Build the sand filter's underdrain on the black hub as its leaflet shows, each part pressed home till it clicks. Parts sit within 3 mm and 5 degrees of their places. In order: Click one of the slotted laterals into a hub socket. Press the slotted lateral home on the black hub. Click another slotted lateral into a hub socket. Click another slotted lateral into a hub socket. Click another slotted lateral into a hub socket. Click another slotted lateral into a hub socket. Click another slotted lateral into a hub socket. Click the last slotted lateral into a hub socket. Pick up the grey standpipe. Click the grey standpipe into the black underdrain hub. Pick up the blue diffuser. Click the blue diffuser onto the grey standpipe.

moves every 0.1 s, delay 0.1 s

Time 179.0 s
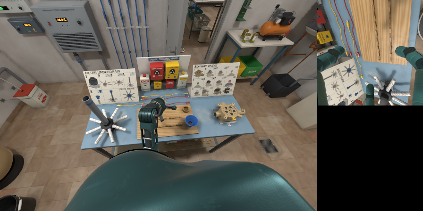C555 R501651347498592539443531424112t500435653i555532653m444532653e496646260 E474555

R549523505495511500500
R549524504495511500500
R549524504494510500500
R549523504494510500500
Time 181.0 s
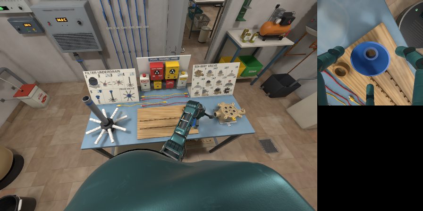C555 R566686350503600505414505450112t500435653i555532653m444532653e517636281 E474555

R498520505
R499523502t500504500i498499500m502499500
R499524500t500507500i496498500m504498500
R499523499t500506500
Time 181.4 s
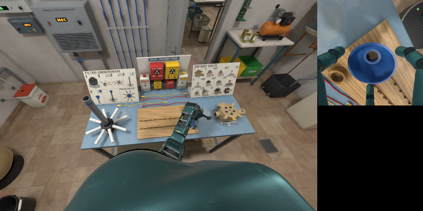C555 R566695352503600504414504450109t500437653i555532653m445532653e518635283 E474555

R500521500t500503500i496498500m504498500
R500519500i496498500m504498500
R500515500i496498500m504498500
R500511500t500502500i496498500m504498500
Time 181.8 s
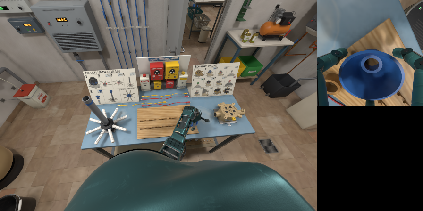C555 R566704352503600504414504450099t500442653i550529652m450529653e518635283 E474555

R500505500t500503500i496498500m504498500
Rt500503500i496498500m504498500
Rt500503500i496498500m504498500
Rt500504500i496498500m504498500
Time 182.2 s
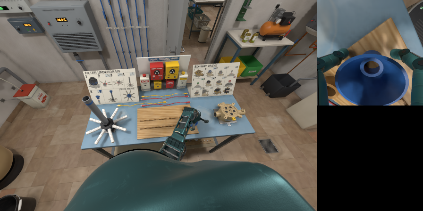C555 R566706352503600504414504450090t500445653i545526652m455526653e518635284 E474555

Rt500504500i496498500m504498500
Rt500505500i496498500m504498500
Rt500505500i496497500m504497500
Rt500505500i496497500m504497500
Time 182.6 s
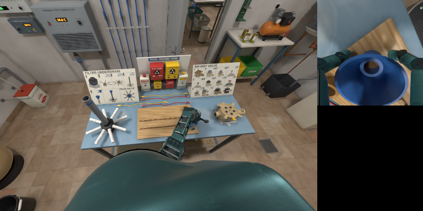C555 R566706352503600504414504450080t500450653i541524652m458524653e518635284 E474555

Rt500505500i496497500m504497500
Rt500505500i496497500m504497500
Rt500505500i496497500m504497500
Rt500505500i496497500m504497500
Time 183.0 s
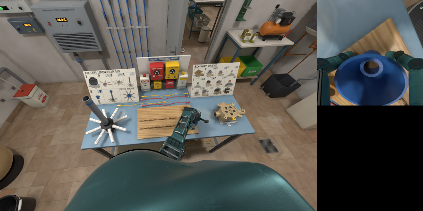C555 R566706352503600504414504450069t500456653i536521653m463521653e518635284 E474555

Rt500505500i496497500m505497500
Rt500505500i495497500m505497500
Rt500505500i495497500m505497500
R500500500t500505500i495497500m505497500
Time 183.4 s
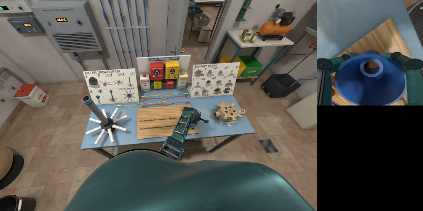C555 R566706352503600504414504450055t500463653i531518653m470518653e518635284 E474555

Rt500505500i500500499m505497500
Rt500501500i499499500m501499500
Rt500513496i482489493m517490493
Rt500525489i466480482m532482482
Rt500533483i457475471m542476471
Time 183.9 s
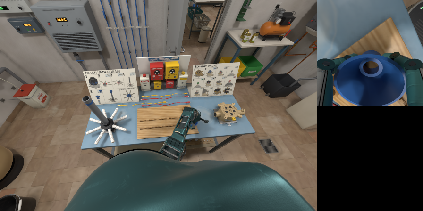C555 R566706352503600504414504450050t500467652i529517653m472516653e518635284 E474555

hold
R500497500t500530485m541477472
R500494500m541477472
R500489500m541477472
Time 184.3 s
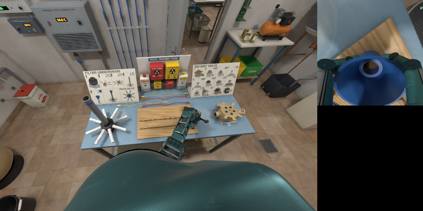C555 R566705352503600504414504450046t500470651i528516652m473516652e518635284 E474555

R500486500
R500485500
R499487500
R499492500
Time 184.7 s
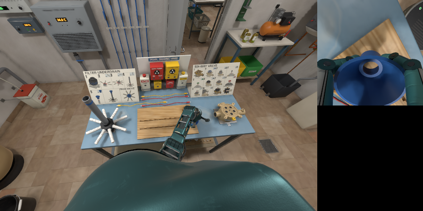C555 R566700352503600504414505450046t500470651i528516652m473516652e518635283 E474555

R500497500i458477471m541478472
Ri458477471m541478472
Ri458477471m541478472
R499498500i458477471m541478472
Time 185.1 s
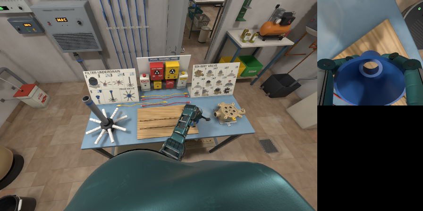C555 R566698352503600504414504450046t500470651i528516652m473516652e518635283 E474555

R495490501501499500500i458477471m541478472
R488481501503497499500i458478471m541478472
R476475503505494498500i458478471m541479472
R464473504507492497500i458478472m542479472
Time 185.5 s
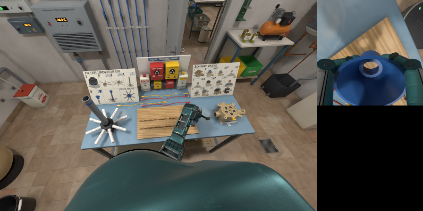C555 R564694352503600506415506448046t500470651i528516652m473516652e516637281 E474555

R455472504508491496500i458478472m542479472
R452471504509490497500i458478472m542479472
R453470503508489498500i458478471m542479472
R454470502507489498500i458478471m542479472
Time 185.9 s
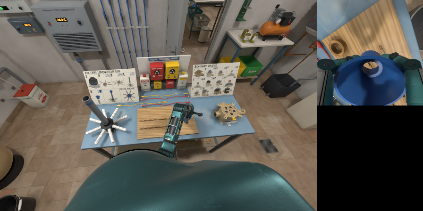C555 R547682354507598518422517439046t500470651i528516652m473516652e507642272 E474555

R454469503506489498500i457478471m542479472
R453469503505489499500t500529486i457478471m542479472
R453469503504489499500i457478471m542479472
R453469502503488499500i457479471m542480472
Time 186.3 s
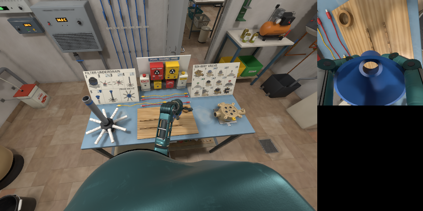C555 R527669356507596529434526430046t500470651i528516652m473516652e501644267 E474555

R454469503503488499500i457479471m542480472
R454469503503488500500i457479471m542480472
R453470502502488500500i457479471m542480472
R453471501501488500500i457479471m542480472
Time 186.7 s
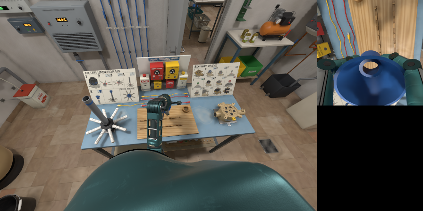C555 R508656357503594534447531421046t500470651i528516652m473516652e496644268 E474555

R452471501501487500500i457479471m542480472
R452471500501487500500i457479471m542480472
R452471500500487500500i457479471m543480472
R453471500500487500500i457479471m543480472
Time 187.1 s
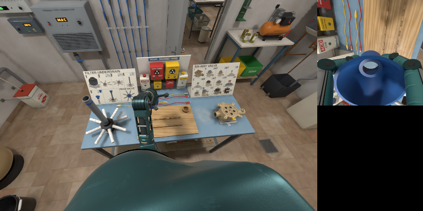C555 R487644357498593536462533413046t500470651i528516652m473516652e491642274 E474555

R453471500500487500500i457479471m543480472
R452470500500487500500i457479470m543480471
R452470500499488500500i457479470m543480471
R453471500498488499500i457479470m543480471
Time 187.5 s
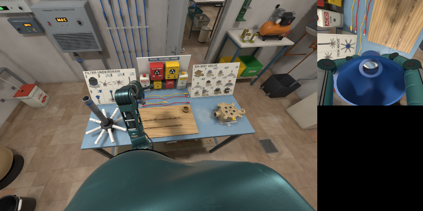C555 R464630357491593535481533407046t500470651i528516652m473516652e479635286 E474555

R453470499498488499500i457479471m543480471
R453470499498487499500i457479471m543480471
R452471498497487499500i457479471m543480471
R452472496496488498500t500528487i457479471m543480471
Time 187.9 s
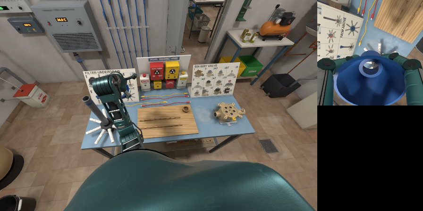C555 R447619357488594531496531405046t500470651i528516652m473516652e470627293 E474555

R451473494495488497500i457480471m543481471
R450475493493488496500i457479471m543481471
R448480490491489495500i456479471m543481471
R449485486489490493500i456480471m543481471
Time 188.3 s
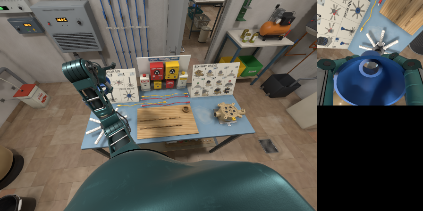C555 R424607354488597519517521404046t500470651i528516652m473516652e452609299 E474555

R455492485489491493500i457480471m543481471
R464499485490493494500i457480471m543481471
R476508489493495496500i456480471m543481471
R487512493495497497500i456480470m543481471
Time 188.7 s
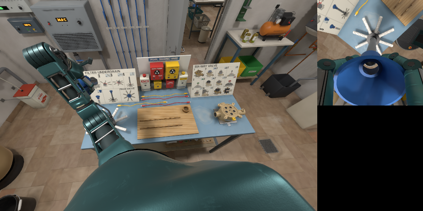C555 R408605348496600504529505404046t500470651i528516652m473516651e444600299 E474555

R496510498i456480471m543481471
R500506500i456480471m544481471
R501504500i456480471m544481471
R500503500i456480471m543481471
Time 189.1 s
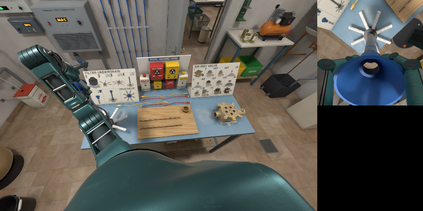C555 R404609346499600500531500405046t500470651i528516652m473516652e442600298 E474555

Ri456480470m543481471
R500501500i456480471m544481471
Rt500527488i456480471m544481471
Ri456480471m544481471
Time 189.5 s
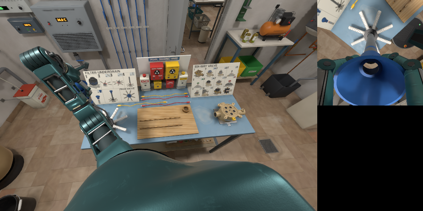C555 R404610346499600500531500405046t500470651i528516652m473516652e442600298 E474555

Ri456480471m544481471
Ri456480470m544481471
Ri456480470m544481471
R500502499i456480470m544481471
R500505499i456480471m544482471
R500506500500500501500i456480471m544482471
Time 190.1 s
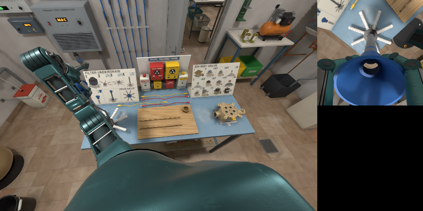C555 R404611346499600500531500405046t500470651i528516652m473516652e443601297 E474555

R500506500i456480470m544482471
R501505500i456480470m544482470
R501506500i456480470m544482470
R500507500i456480470m544482471
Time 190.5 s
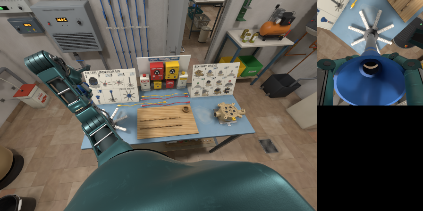C555 R404613346498600500531501405046t500470651i528516652m473516651e443603297 E474555

R500509500i456481470m544482471
R500509500t500526488i456481470m544482471
R500509500i456481470m544482471
R500507500i456481470m544482471
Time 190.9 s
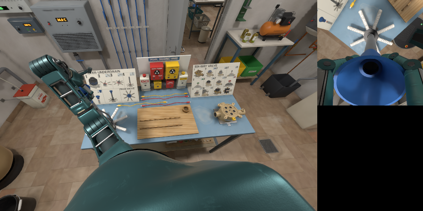C555 R404617346498600500531501405046t500470651i528516652m473516651e444605296 E474555

R500505499i456481470m544482471
R500502500i456481470m544482471
Rt500526489i456481470m544482471
Ri456481470m544482471
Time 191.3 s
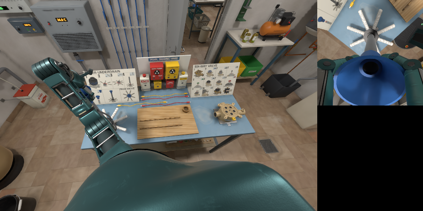C555 R404619346498600500531501405046t500470651i528516652m473516651e445606295 E474555

Ri456481470m544482471
R500500500i456481470m544482471
R500504500i455481470m544482471
R501508499i455481470m544482471
R501510499i456481471m544483472
R500513500i456481471m544483472
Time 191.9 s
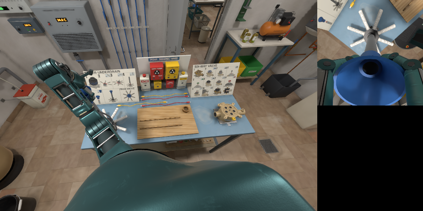C555 R404619346497600501531502405046t500470651i528516651m473516651e445607296 E474555

R500515500i456482472m543483472
R500516500t500531484i460477473m540477473
R500516500
R500515500
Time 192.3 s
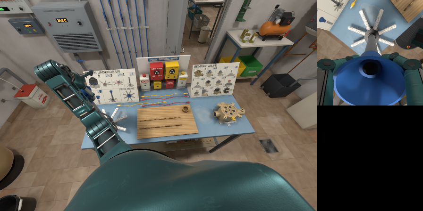C555 R403620347497600501531502405045t500470651i528516651m473516651e444608296 E474555

R500510500
R500505500
R500500500
R500496500
hold
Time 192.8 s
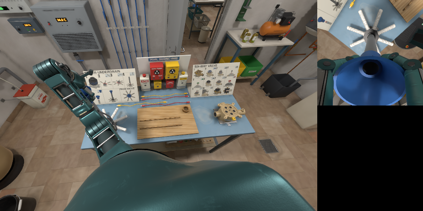C555 R404619346498600500531501405045t500470651i528516651m473516651e445607295 E474555

R501496499
hold
hold
R500498500t500524490i468481482m532482482
R500499500t500508497i488493496m512493496
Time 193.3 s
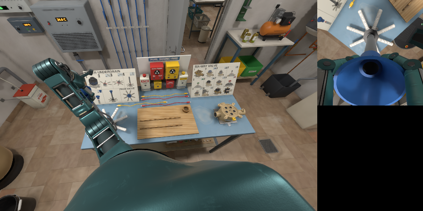C555 R405619346498600500531500405045t500470651i528516651m473516651e445607295 E474555

R501500499t500499500i500500501m500500501
Rt500499500i501500500m499500500
Rt500499500i501501500m499501500
Rt500499499i501501499m499501499
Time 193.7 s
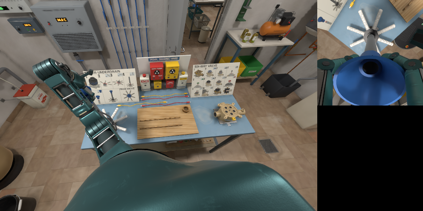C555 R404619346498600500531501405051t500467651i530517652m471517652e445607295 E474555

Rt500495500i504503500m495503500
R500500500t500486501i511506500m488507500
R500499500t500482501i514508500m485509500
R500498500t500481501i516509500m484509500
R500495499t500482500i516509500m485509500
